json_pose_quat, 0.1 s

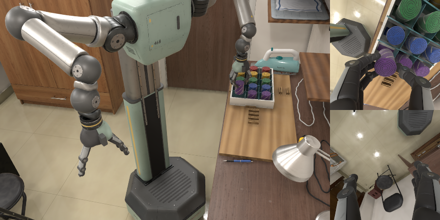R 421 -524 1187, 0 0 -100, 0 100 0, 126, tips 0 -75 145, 23 74 147, 0 74 147, -23 74 147. L 196 451 909, 1 0 -100, 56 83 1, 44, tips 0 32 145, 23 -19 146, 0 -30 146, -23 -18 147. Base. Camera 1081 -758 1880, -63 47 -61, 64 76 -7
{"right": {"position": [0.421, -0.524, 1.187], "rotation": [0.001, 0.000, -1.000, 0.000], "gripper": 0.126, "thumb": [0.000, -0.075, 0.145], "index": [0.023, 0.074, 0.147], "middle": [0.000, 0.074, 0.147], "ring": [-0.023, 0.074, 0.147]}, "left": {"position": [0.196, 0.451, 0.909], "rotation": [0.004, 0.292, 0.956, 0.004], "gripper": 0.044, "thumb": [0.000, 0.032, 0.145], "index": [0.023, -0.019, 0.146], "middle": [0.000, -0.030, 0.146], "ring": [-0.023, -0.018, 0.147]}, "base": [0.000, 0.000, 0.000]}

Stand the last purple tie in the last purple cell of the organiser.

{"right": {"position": [0.420, -0.524, 1.187]}, "left": {"position": [0.195, 0.451, 0.901], "gripper": 0.030, "thumb": [0.000, 0.016, 0.140], "index": [0.023, -0.010, 0.144], "middle": [0.000, -0.021, 0.145], "ring": [-0.023, -0.008, 0.143]}}
